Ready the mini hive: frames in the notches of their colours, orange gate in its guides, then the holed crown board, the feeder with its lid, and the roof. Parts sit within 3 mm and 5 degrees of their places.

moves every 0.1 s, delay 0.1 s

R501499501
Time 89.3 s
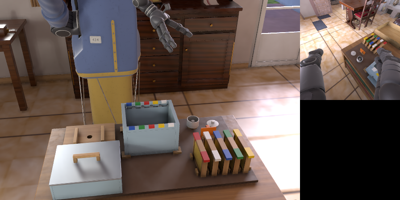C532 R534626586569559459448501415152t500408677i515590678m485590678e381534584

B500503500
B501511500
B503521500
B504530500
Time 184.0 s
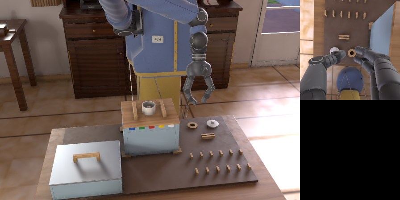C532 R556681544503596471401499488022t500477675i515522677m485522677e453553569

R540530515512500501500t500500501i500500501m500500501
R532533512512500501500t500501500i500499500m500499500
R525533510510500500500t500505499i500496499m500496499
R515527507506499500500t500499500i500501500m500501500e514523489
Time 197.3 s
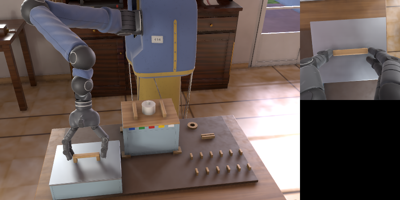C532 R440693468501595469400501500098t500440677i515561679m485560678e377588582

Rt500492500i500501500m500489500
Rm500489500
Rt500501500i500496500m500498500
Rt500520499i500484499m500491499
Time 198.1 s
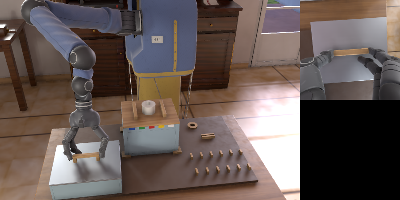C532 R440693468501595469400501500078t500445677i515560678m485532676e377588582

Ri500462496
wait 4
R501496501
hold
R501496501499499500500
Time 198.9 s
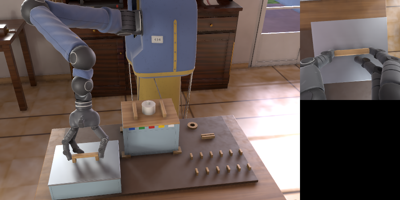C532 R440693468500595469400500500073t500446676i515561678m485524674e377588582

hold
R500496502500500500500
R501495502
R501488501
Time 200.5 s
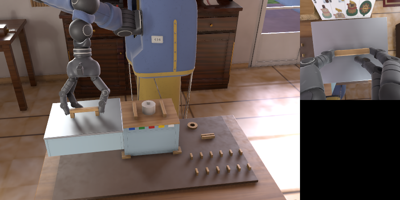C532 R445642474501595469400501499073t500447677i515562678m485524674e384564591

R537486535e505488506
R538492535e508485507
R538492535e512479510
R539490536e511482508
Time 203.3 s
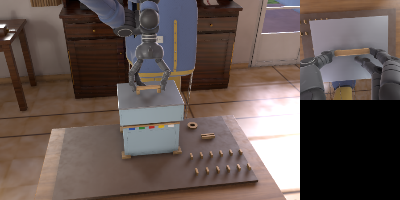C532 R499650522500596472400500500073t500447677i515562678m485524674e404544593

R500502502
R501502502
R501503501
R501503501
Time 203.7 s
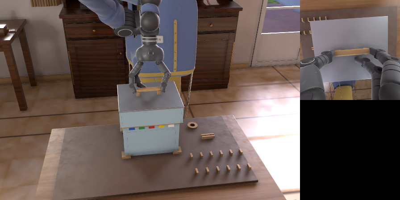C532 R499653522499596474400499501073t500447677i515562678m485524674e405545592

R501502502
R501502502
R501502501
R501502501e500502498
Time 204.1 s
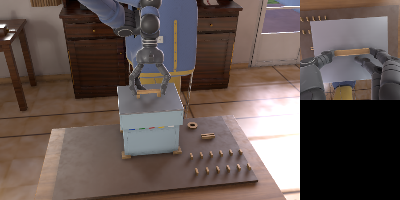C532 R499655522499596474400499501073t500447677i515562678m485524674e405546590

R501502501e500502498
R501501502e499503498
R501500502e498503498
Re499503499
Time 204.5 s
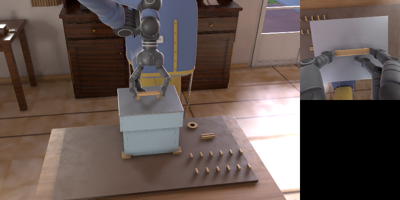C532 R499657522499596474400499501073t500447676i515562678m485524674e405546590

hold
hold
R501497501
hold
hold
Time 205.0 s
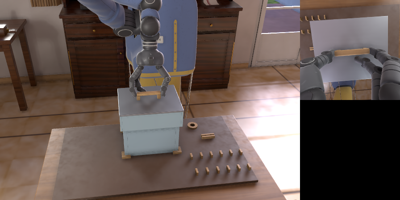C532 R499657522499596474400499501073t500447676i515562678m485524674e405546590

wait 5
Rt500525496i500467497
R501498501t500512499i500481500
Rt500499500i500500501
Rt500498500i500501500m500502500
Rt500497500i500502500m500503500
Rt500497500i500503500m500505500
Rt500492500i500508500m500516502
R501499502t500485500i500516500m500534503
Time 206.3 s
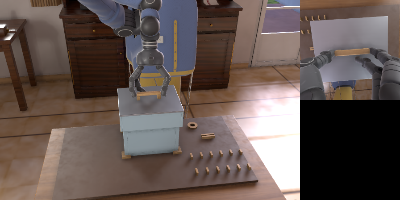C532 R499657522499596474400499501079t500444676i515565678m485526674e405546590

Rt500486500m500536503
Rt500492500i500507500m500529502
Ri500499500m500515500
Ri500495500
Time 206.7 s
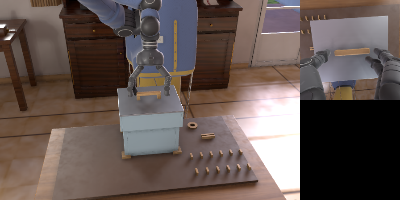C532 R499657522499596474400499501119t500429677i515580678m485563678e405546590

Ri500493500
R501495501i500493500m500501500
R501489501i500494500m500501500
R501479502
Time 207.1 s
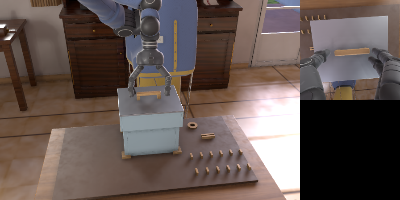C532 R499656522499596474400499501119t500429677i515573678m485569678e405546590

R501470504
R501463507e499487514
R501458508e500484518
R501458509e500484517
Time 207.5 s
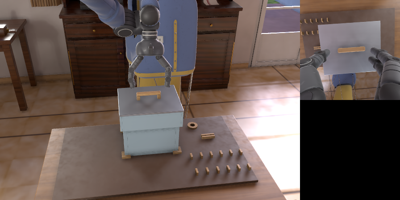C532 R499645523499596473400499501118t500429677i515570678m485569678e405542595

R501462509e500487515
R501470507e501490511
R501480504e501494507
R501488502
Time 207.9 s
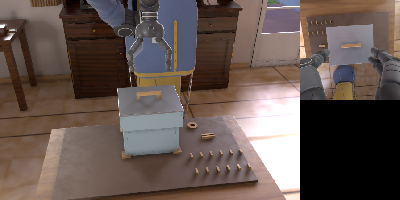C532 R499629527499596473400499501118t500429677i515570678m485569678e405535603

R501495502
hold
hold
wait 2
R501500502
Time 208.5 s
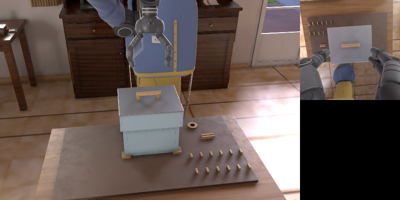C532 R499626527499596474400499501118t500429677i515570678m485569678e406534604

hold
hold
hold
hold
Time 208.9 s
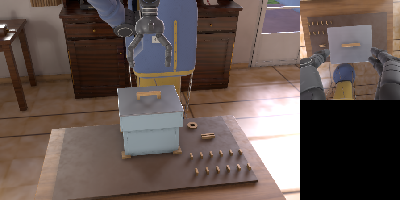C532 R499626527499596474400499501118t500429677i515570678m485569678e405534604

hold
hold
hold
hold
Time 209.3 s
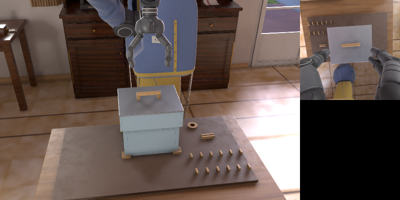C532 R499626527499596474400499501118t500429677i515570678m485569678e405534604

hold
hold
hold
hold
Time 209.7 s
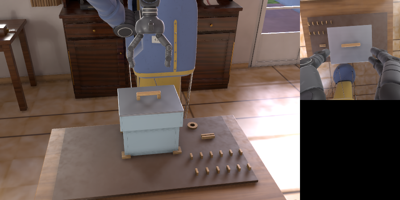C532 R499626527499596474400499501118t500429677i515570678m485569678e405534604

done
